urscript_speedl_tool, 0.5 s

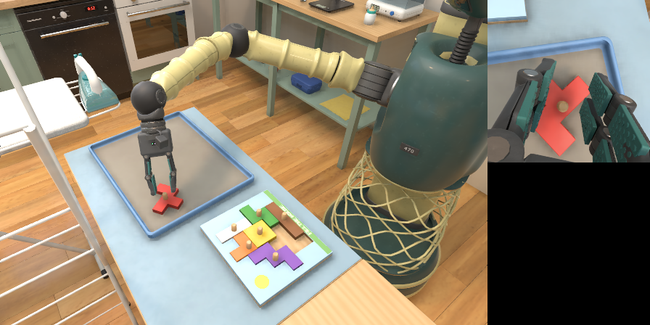R -214 647 622, 11 86 -50, -98 0 -21, 39. Base. Camera 732, 0 67 74, 100 0 0

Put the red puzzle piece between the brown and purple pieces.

speedl(in_tool([-0.006, 0.004, 0.005, 0.00, 0.01, 0.00]), a=5)
rq_move(167)
set_base([0.000, 0.000, 0.000])
